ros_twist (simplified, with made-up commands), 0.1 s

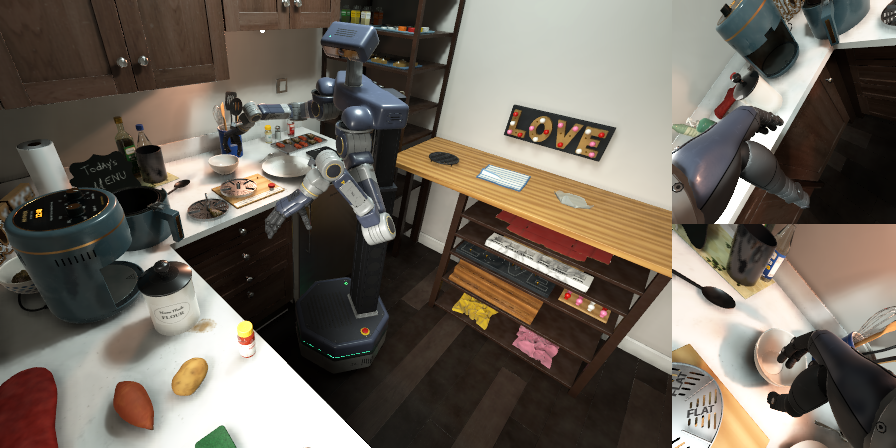R 492 -361 145, 2 -1 -100, 77 -63 2, 43, tips 15 18 125, 24 76 126, 6 76 125, -10 40 66, -22 39 60. L 332 413 210, 0 0 -100, -100 0 0, 96, tips 15 12 123, 21 -106 124, 4 -106 125, -13 -107 122, -28 -104 102. Base. Camera 439 1274 818, -23 -79 -56, -97 25 5

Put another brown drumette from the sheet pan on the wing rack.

right_twist: {linear: {x: -0.130, y: -0.237, z: 0.006}, angular: {x: 0.05, y: -0.03, z: -0.85}}
right_gripper: {position: 0.044}
right_thumb: {thumb_x: 0.000, thumb_y: 0.000, thumb_z: 0.000}
right_index: {index_x: 0.000, index_y: 0.000, index_z: 0.000}
right_middle: {middle_x: 0.000, middle_y: 0.000, middle_z: 0.000}
right_ring: {ring_x: 0.000, ring_y: 0.000, ring_z: 0.000}
right_little: {little_x: 0.000, little_y: 0.000, little_z: 0.000}
left_twist: {linear: {x: 0.000, y: 0.000, z: 0.000}, angular: {x: 0.00, y: 0.00, z: 0.00}}
left_gripper: {position: 0.096}
left_thumb: {thumb_x: 0.000, thumb_y: 0.000, thumb_z: 0.000}
left_index: {index_x: 0.000, index_y: 0.000, index_z: 0.000}
left_middle: {middle_x: 0.000, middle_y: 0.000, middle_z: 0.000}
left_ring: {ring_x: 0.000, ring_y: 0.000, ring_z: 0.000}
left_little: {little_x: 0.000, little_y: 0.000, little_z: 0.000}
cmd_vel: {linear: {x: 0.000, y: 0.000}, angular: {z: 0.00}}
